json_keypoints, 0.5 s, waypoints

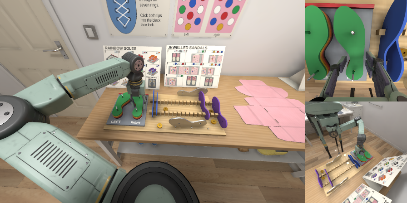R 638 104 70, 0 0 -100, 1 -100 0, 53. Base. Head 3 45. Camera 238 4 497, 71 4 -71, 5 -100 0
{"arm": {"points": [638.6, 104.5, 190.3, 638.2, 140.7, 70.3, 638.8, 68.1, 70.3]}, "base": [0.0, 0.0, 0.000], "head": [0.051, 0.785]}

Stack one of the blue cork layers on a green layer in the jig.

{"arm": {"points": [686.2, 60.5, 255.0, 686.3, 76.6, 135.0, 686.3, 44.1, 135.1]}, "base": [-0.1, 0.2, 0.000]}
